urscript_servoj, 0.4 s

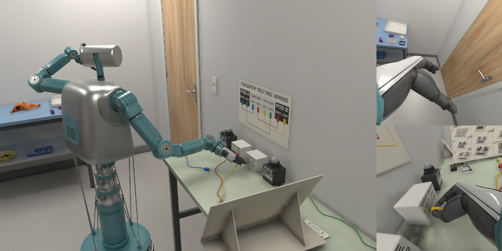R joints 22 29 0 71 -33 -64 147, 531 -611 41, 74 -39 -54, -48 -88 -3, 0, tips 15 37 123, 16 58 125, 7 45 63. L joints 92 133 -40 132 -71 72 -74, 279 459 484, 72 -46 -52, -33 -88 33, 96, tips 15 12 123, 21 -106 124, 4 -106 125. Torso joints 336. Base. Camera -715 -1605 849, 61 71 -35, 75 -66 -4
servoj([0.3787, 0.4978, -0.0025, 1.2414, -0.5756, -1.1164, 2.5656]) # right
rq_move(255) # right
set_thumb([0.015, 0.037, 0.123]) # right
set_index([0.016, 0.058, 0.125]) # right
set_middle([0.007, 0.045, 0.063]) # right
servoj([1.6142, 2.3181, -0.7054, 2.2955, -1.2451, 1.2611, -1.2858]) # left
rq_move(0) # left
set_thumb([0.015, 0.012, 0.123]) # left
set_index([0.021, -0.106, 0.124]) # left
set_middle([0.004, -0.106, 0.125]) # left
set_torso([0.336])
set_base([0.000, 0.000, 0.0000])

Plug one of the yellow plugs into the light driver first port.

servoj([0.4398, 0.4866, -0.0131, 1.1639, -0.5879, -1.0941, 2.5755]) # right
set_thumb([0.021, 0.065, 0.110]) # right
set_index([0.022, 0.030, 0.111]) # right
servoj([1.6091, 2.3140, -0.7037, 2.2956, -1.2485, 1.2596, -1.2812]) # left
set_base([0.000, 0.000, 0.0002])
